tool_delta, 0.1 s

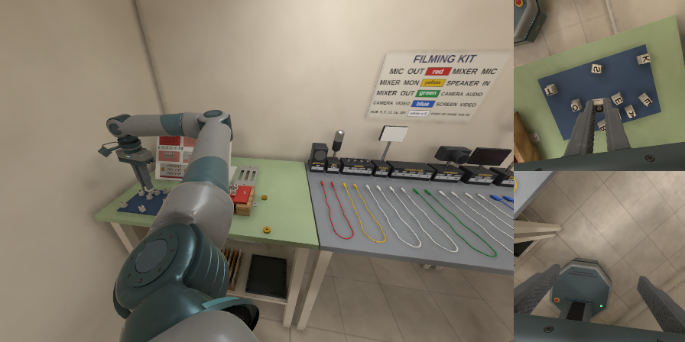R 447 270 56, 0 100 0, 50 0 -87, 128. L -469 430 595, -1 100 0, -95 -1 31, 15. Base. Head 60 31. Camera 527, 0 51 86, 100 0 0

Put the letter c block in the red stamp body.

R501500500500500500500 L475435486501500536485 B500500500
